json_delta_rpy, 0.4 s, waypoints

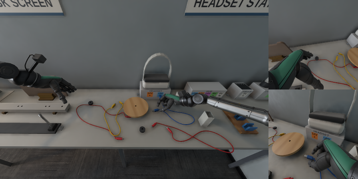R 520 -155 40, -15 58 -80, 97 23 -1, 12, tips 15 28 124, 15 66 125, 7 44 74, -10 40 66, -21 39 59. L 490 319 177, -12 -49 -87, -96 -18 23, 96, tips 15 12 123, 21 -106 124, 4 -106 125, -13 -107 122, -28 -104 102. Base. Head 0 35. Camera 135 0 522, 75 0 -66, 0 -100 0

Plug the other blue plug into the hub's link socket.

{"right": {"position": {"x": 3.0, "y": 6.2, "z": -24.5}, "rotation": {"roll": -0.1, "pitch": -0.1, "yaw": -0.1}, "thumb": {"thumb_x": 0.1, "thumb_y": 0.4, "thumb_z": -0.1}, "index": {"index_x": -0.1, "index_y": 0.1, "index_z": -0.1}, "middle": {"middle_x": -1.0, "middle_y": 0.0, "middle_z": 1.0}, "ring": {"ring_x": 0.0, "ring_y": -0.1, "ring_z": 0.0}, "little": {"little_x": 0.4, "little_y": 0.1, "little_z": -0.4}}, "left": {"position": {"x": 0.1, "y": 0.1, "z": -0.1}}, "base": {"forward": 0.1, "left": 0.0, "turn_left": 0.0}}
